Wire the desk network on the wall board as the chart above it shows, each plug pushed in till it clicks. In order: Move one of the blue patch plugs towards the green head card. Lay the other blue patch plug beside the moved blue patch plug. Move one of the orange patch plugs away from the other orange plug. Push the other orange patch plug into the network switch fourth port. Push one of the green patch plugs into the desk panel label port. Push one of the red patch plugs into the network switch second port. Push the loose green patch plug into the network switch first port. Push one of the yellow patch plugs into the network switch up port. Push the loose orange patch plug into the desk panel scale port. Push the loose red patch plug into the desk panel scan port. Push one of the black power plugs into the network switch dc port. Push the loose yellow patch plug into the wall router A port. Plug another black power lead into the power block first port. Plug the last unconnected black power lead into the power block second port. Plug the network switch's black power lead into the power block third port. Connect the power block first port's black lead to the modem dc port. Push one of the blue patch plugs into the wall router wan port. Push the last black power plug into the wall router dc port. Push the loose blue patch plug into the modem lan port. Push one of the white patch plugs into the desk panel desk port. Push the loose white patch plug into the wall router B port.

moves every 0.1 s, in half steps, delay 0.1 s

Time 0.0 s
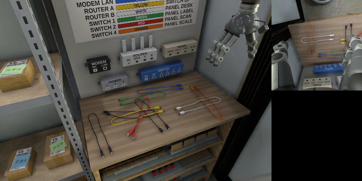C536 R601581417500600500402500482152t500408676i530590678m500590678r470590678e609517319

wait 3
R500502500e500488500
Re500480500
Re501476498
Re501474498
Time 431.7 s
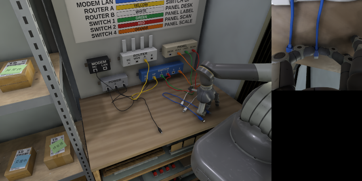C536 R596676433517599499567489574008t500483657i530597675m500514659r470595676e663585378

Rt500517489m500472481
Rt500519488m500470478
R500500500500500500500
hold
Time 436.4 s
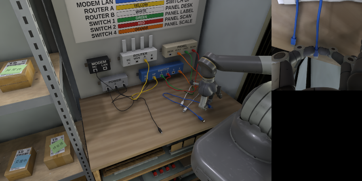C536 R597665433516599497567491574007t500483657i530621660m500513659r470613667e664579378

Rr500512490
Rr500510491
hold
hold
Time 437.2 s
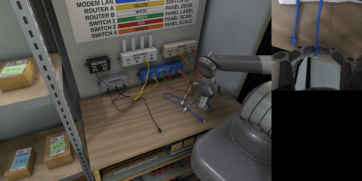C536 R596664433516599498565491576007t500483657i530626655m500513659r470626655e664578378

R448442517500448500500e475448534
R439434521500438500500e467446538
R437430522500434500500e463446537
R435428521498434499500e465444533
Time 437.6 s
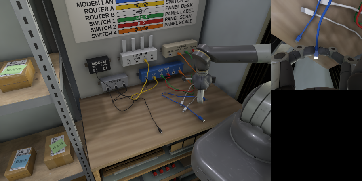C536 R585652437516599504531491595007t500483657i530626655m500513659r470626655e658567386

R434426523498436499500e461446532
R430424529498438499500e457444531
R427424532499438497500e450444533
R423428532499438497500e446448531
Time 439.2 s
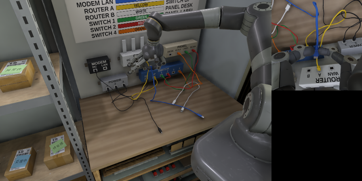C536 R515620467496597523401499485007t500483657i530626656m500513659r470626655e609544413

R451514550504468501500e461534519
R465512552504484501500
R476512551
R484510539501500503500
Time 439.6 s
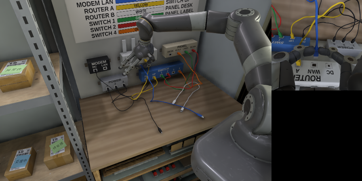C536 R503623478490597523409500459007t500483657i530626656m500513659r470626655e598549418

R492506525
R498502512
hold
hold
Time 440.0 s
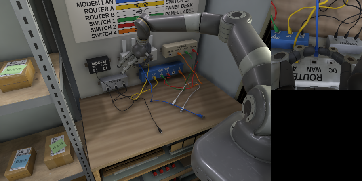C536 R501625484489597523409499459007t500483657i530626656m500513659r470626655e594551419

R502492507
R503488511500502500500
R498492512
R495498511
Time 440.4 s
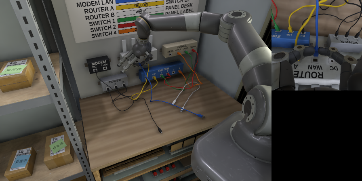C536 R501623485489597523409499460007t500483657i530626656m500513659r470626655e593550419

R495500511
R497500510
R497500510
R498500508504502501500
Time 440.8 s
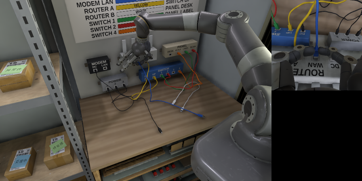C536 R500623487489597523408499460007t500483657i530626656m500513659r470626655e591550419

R498498508513500504500e523508499
R500496508522500509500
R500494508527500513500
R500494506529498513500
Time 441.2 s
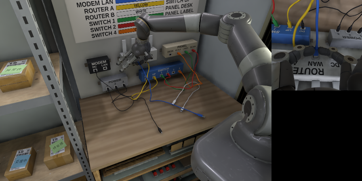C536 R499623488486594531408500461007t500483657i530626656m500513659r470626655e595551419

R500494506531498514500
R500494506527500513500e542514494
R500496508517500507500
R496496511507498504500
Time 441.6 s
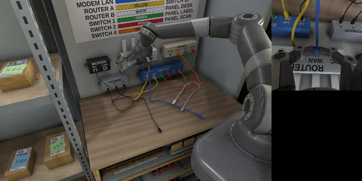C536 R499622489478584550408500461007t500483657i530626656m500514659r470626655e605553417

hold
hold
hold
hold
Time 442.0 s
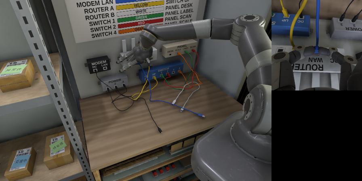C536 R499622490477582552408499461007t500483657i530626656m500514659r470626655e606554417

hold
hold
hold
R496498513
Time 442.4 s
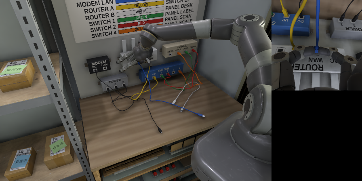C536 R499622490477582552408499461007t500483657i530626656m500514659r470626655e606554417

R494498519
R493498523
R492498525
R493500523
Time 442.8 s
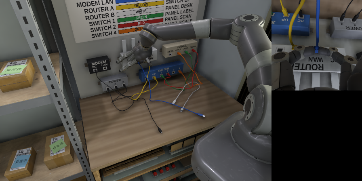C536 R498622491477582553408499461007t500483657i530626656m500514659r470626655e605554417

hold
R494500519
R495502517
R498500506
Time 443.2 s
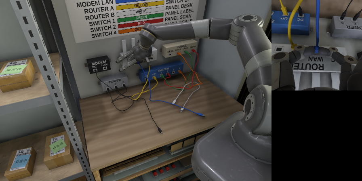C536 R498622492477582552408499461007t500483657i530626656m500514659r470626655e604554418

R503500497
R504500495
hold
R501500496
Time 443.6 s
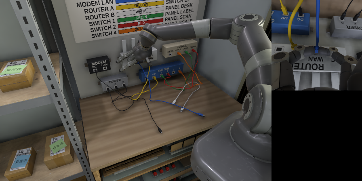C536 R498622491477581553408500460007t500483657i530626656m500514659r470626655e605553417

hold
Rt500514491m500476485
Rt500505498m500491496
Rt500499500m500500501
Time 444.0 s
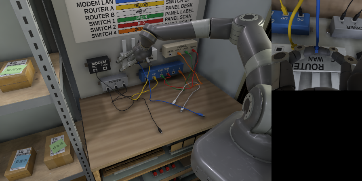C536 R498622491477582553408499460007t500483657i530626656m500514659r470626655e605553417

Rt500498500m500502500
Rt500497499m500503499
R503500499t500496499m500503499
Rt500494500i500499501m500505499r500500501
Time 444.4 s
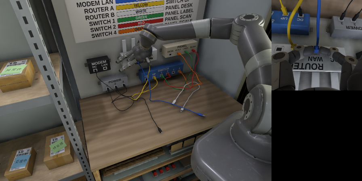C536 R498622491476582553408499460012t500481658i530626656m500516660r470626655e605553417

Rt500493501m500504500r500499501
hold
Rt500494502
hold
